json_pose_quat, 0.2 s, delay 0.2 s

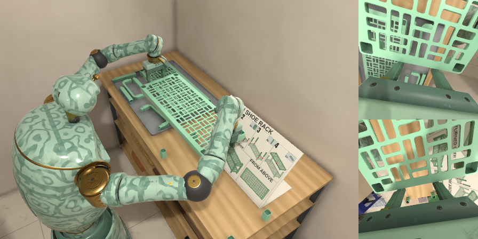R 591 -297 1019, 0 -2 -100, 100 0 0, 70. L 591 255 1022, 1 2 -100, -100 -1 -1, 70. Base. Camera 72 -795 1825, 39 62 -68, 84 -54 -1
{"right": {"position": [0.591, -0.297, 1.019], "rotation": [0.008, 0.707, 0.708, -0.006], "gripper": 0.070}, "left": {"position": [0.591, 0.255, 1.022], "rotation": [0.009, -0.709, 0.705, 0.003], "gripper": 0.070}, "base": [0.000, 0.000, 0.000]}

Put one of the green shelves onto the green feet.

{"right": {"position": [0.590, -0.283, 1.020], "rotation": [-0.001, 0.706, 0.708, 0.001]}, "left": {"position": [0.589, 0.242, 1.023], "rotation": [-0.001, -0.713, 0.702, -0.005]}, "base": [0.000, -0.015, 0.001]}
